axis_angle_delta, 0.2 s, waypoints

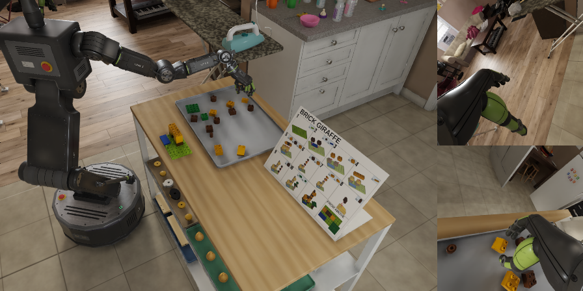R 327 -812 59, -2 0 -100, -9 -100 0, 43, tips 15 18 124, 24 76 125, 7 76 125, -10 40 66, -21 40 59. L 445 258 335, 0 0 -100, -100 0 0, 96, tips 15 12 123, 21 -106 124, 4 -106 125, -13 -107 122, -28 -104 102. Base. Camera -1135 -978 1070, 71 14 -69, 20 -98 0

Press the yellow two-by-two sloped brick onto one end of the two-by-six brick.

right position: 0.0 0.1 0.0; gripper: 4.3; thumb: 0.0 0.0 0.0; index: 0.0 0.0 0.0; middle: 0.0 0.0 -0.1; ring: 0.0 0.0 -0.1; little: 0.0 0.0 -0.1
left position: 0.0 0.0 0.0
base: 0.0 0.0 0.0
